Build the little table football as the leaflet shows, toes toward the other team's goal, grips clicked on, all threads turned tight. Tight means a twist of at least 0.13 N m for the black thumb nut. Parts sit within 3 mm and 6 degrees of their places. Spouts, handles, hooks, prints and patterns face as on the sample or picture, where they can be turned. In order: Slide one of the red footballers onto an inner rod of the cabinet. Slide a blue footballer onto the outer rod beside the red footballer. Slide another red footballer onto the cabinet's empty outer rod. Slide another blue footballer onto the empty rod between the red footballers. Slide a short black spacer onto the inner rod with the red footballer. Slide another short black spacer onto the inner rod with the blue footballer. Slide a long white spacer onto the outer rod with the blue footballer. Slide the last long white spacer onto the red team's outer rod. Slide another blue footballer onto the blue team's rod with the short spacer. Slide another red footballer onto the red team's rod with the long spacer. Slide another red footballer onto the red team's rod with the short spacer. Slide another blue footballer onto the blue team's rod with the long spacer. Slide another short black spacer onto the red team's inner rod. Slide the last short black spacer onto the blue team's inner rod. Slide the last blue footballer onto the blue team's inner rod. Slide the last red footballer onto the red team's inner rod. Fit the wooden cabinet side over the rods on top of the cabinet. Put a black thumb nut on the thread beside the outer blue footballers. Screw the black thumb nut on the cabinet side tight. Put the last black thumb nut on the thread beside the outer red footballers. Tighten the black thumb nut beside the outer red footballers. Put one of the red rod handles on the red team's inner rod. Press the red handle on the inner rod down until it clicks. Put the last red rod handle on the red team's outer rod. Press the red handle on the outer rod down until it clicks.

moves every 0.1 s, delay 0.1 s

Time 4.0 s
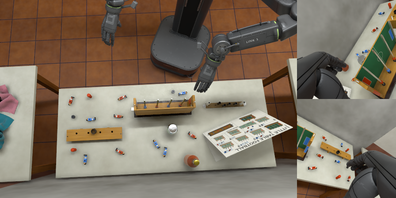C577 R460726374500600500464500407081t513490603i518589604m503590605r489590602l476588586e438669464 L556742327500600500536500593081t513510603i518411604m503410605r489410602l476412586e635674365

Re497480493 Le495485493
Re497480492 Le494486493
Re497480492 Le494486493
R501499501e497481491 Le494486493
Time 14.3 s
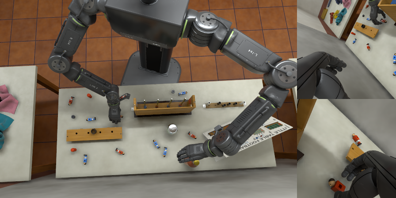C577 R454819295501600500499500400026t513520605i518558605m503560605r490559602l476562592e400728345 L542740243500594466600500498081t513510603i518411604m503410605r489410602l476412586e610678311

R499506501t500505500i500495500m500496500r500495500l500495500e504503500
Rt500505500i500495500m500496500r500495500l500495500
R500500501t500505500i500495500m500496501r500494500l501494500
Rt500505500i500495500m500496500r500494500l501494500
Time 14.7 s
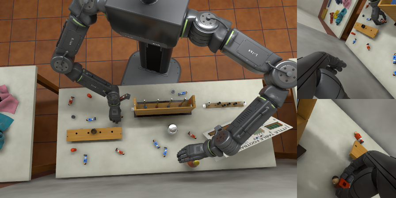C577 R454821295500600500499500400015t513526605i518552605m503555605r490553602l476556592e402729345 L542740243500594466600500498081t513510603i518411604m503410605r489410602l476412586e610677311

Rt500501500m500495500r500494500l500494500
Ri500500499m500495500r500494500l500494500
Rm500495500r500500499l500494500
Ri500501500m500495500l500495500
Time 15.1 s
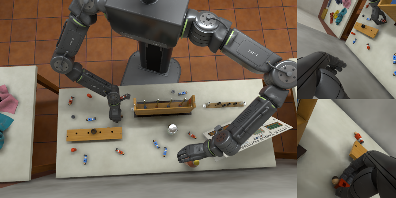C577 R454821294500600500499500400012t513525605i518551605m503550606r489546603l477547592e402729345 L542740243500594466600500498081t513510603i518411604m503410605r489410602l476412586e610677311

Rt500510497i500495499m500499499r500499499l500499500
Rt501518494i500491498m500498498r500499500
Rt501520493i499490497m500497497
R499497501t501515495i499492497r500499500
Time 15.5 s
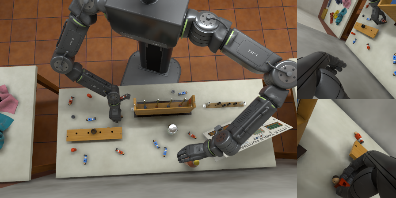C577 R454821295500600500499500400010t513528605i518550606m503550606r489547602l477546592e402729345 L542740243500594466600500498081t513510603i518411604m503410605r489410602l476412586e610677311

R499491501m500495498r500498499
R499482500502497500500i500491497
R499472498506491500500
R498461496510485501500e482461479
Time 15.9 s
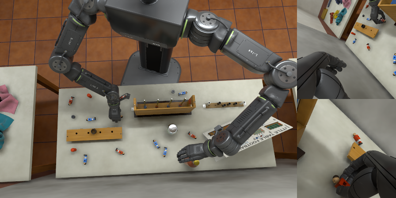C577 R454818295500600501501501400010t513528605i518551605m503550605r489546602l477546592e401728345 L542740243500594466600500498081t513510603i518411604m503410605r489410602l476412586e610677311

R497451495511481501500t500515495e480450474
R498444496511479502500t500517494i499489496e482442472
R500440497509478502500t501519493m501494497e485439474
R504438498508477502500i499488496
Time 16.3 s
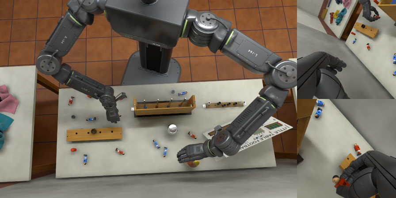C577 R453802293497599512521512403009t513528605i518550605m503550605r489546602l477546592e395714338 L542740243500594466600500498081t513510603i518411604m503410605r489410602l476412586e610678311

R507439499507477503500
R510441500506477503500
R512444501505476503500e502448485
R516447503504476502500e504454488
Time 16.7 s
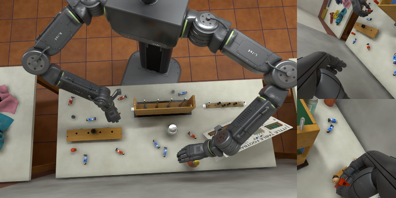C577 R455783293490598517545520413009t513528605i518550606m504550605r489546602l477546592e392694331 L542740243500594466600500498081t513510603i518411604m503410605r489410602l476412586e610678311

R519450504503476502500
R523454505501476501500
R526458507501476501500
R529462508500475500500
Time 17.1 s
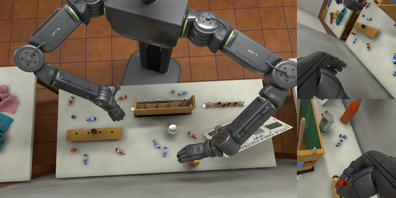C577 R462767293483597516566523429009t513528605i518550606m504550605r489546602l477546592e394680327 L542740243500594466600500498081t513510603i518411604m503410605r489410602l476412586e610678311

R531467510500476500500
R534472511499476499500
R536476512499476498500
R538481514498476497500e524485486
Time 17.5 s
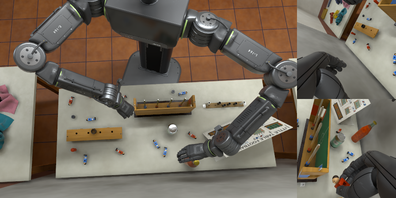C577 R472756296480597510583523449009t513528605i518550606m504550605r489546602l477546592e399670323 L542740243500594466600500498081t513510603i518411604m503410605r489410602l476412586e610678311

R540486515498477496500
R543491516498477495500
R544496517498477494500
R545501517498477493500e524515485
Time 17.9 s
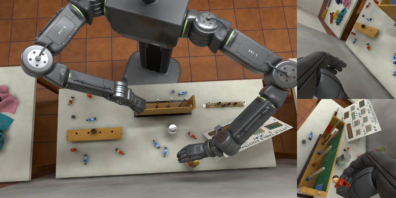C577 R488752301483598502596517476009t513528605i518550606m504550605r489546602l477546592e410667317 L542740243500594466600500498081t513510603i518411604m503410605r489410602l476412586e610677311

R545506517499478492500e522526486
R543511517499479491500e519534488
R540515516500479489500e519536490
R532517514500482488500t500519493i499488495m500495498r501498499
